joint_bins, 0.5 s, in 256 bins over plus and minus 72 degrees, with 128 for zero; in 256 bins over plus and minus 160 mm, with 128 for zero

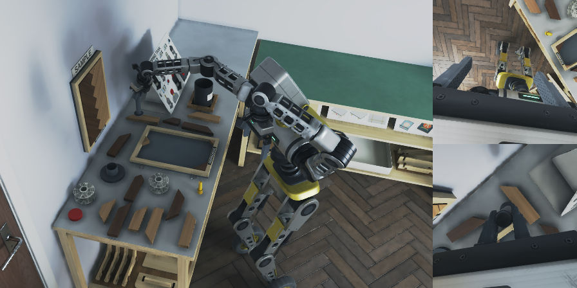R joints 109 71 -119 56 -96 70 -130, 465 -671 196, 17 -33 -93, -90 -44 -1, 24. L joints 163 33 -116 89 -31 110 -127, 300 164 535, 0 0 -100, 0 -100 0, 110. Torso joints 428. Base. Camera 920 1019 1506, -35 -64 -68, -90 43 6

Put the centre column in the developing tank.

151 163 141 163 100 161 138 41 128 128 128 128 128 128 128 255 128 128 128 128
